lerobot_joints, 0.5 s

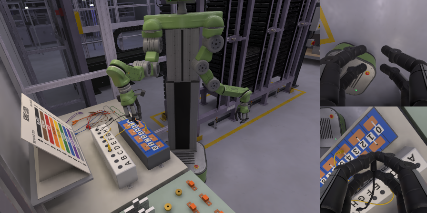R joints 9 32 65 18 79 -155 65, 620 -225 1087, 0 22 -98, 100 -4 -1, 0, tips 18 -2 147, 18 8 148, -18 8 146, -18 -9 146. L joints 105 -28 50 52 154 88 -103, 4 489 670, 0 1 -100, 89 47 0, 24, tips 18 20 146, 18 -20 147, -18 -20 147, -18 20 147. Torso joints 744. Base. Camera 1394 6 1586, -86 -12 -49, -10 99 -6
{"right_j1.pos": 8.7, "right_j2.pos": 31.8, "right_j3.pos": 64.7, "right_j4.pos": 17.5, "right_j5.pos": 79.5, "right_j6.pos": -154.6, "right_j7.pos": 64.9, "right_grip.pos": 0, "right_thumb_x.pos": 18.4, "right_thumb_y.pos": -2.4, "right_thumb_z.pos": 147.3, "right_index_x.pos": 18.4, "right_index_y.pos": 8.0, "right_index_z.pos": 148.0, "right_middle_x.pos": -18.4, "right_middle_y.pos": 8.4, "right_middle_z.pos": 146.2, "right_ring_x.pos": -18.4, "right_ring_y.pos": -9.0, "right_ring_z.pos": 146.0, "left_j1.pos": 104.9, "left_j2.pos": -28.2, "left_j3.pos": 50.0, "left_j4.pos": 52.3, "left_j5.pos": 154.5, "left_j6.pos": 87.7, "left_j7.pos": -102.9, "left_grip.pos": 19, "left_thumb_x.pos": 18.5, "left_thumb_y.pos": 19.8, "left_thumb_z.pos": 146.5, "left_index_x.pos": 18.4, "left_index_y.pos": -19.7, "left_index_z.pos": 146.6, "left_middle_x.pos": -18.4, "left_middle_y.pos": -19.8, "left_middle_z.pos": 146.6, "left_ring_x.pos": -18.4, "left_ring_y.pos": 19.7, "left_ring_z.pos": 146.6, "t1.pos": 743.9, "forward.pos": 0.0, "left.pos": 0.0, "turn_left.pos": 0.0}

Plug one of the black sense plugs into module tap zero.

{"right_j1.pos": -7.0, "right_j2.pos": 32.8, "right_j3.pos": 53.7, "right_j4.pos": 27.0, "right_j5.pos": 54.1, "right_j6.pos": -146.6, "right_j7.pos": 41.9, "right_grip.pos": 0, "right_thumb_x.pos": 18.4, "right_thumb_y.pos": 10.3, "right_thumb_z.pos": 140.6, "right_index_x.pos": 18.4, "right_index_y.pos": -11.5, "right_index_z.pos": 138.6, "right_middle_x.pos": -18.4, "right_middle_y.pos": -6.1, "right_middle_z.pos": 139.2, "right_ring_x.pos": -18.4, "right_ring_y.pos": 4.7, "right_ring_z.pos": 140.0, "left_j1.pos": 105.0, "left_j2.pos": -28.7, "left_j3.pos": 51.0, "left_j4.pos": 51.9, "left_j5.pos": 154.5, "left_j6.pos": 87.8, "left_j7.pos": -103.0, "left_grip.pos": 19, "left_thumb_x.pos": 18.5, "left_thumb_y.pos": 19.9, "left_thumb_z.pos": 146.5, "left_index_x.pos": 18.4, "left_index_y.pos": -19.6, "left_index_z.pos": 146.6, "left_middle_x.pos": -18.4, "left_middle_y.pos": -19.7, "left_middle_z.pos": 146.5, "left_ring_x.pos": -18.4, "left_ring_y.pos": 19.4, "left_ring_z.pos": 146.5, "t1.pos": 741.9, "forward.pos": 0.0, "left.pos": 0.0, "turn_left.pos": 0.0}
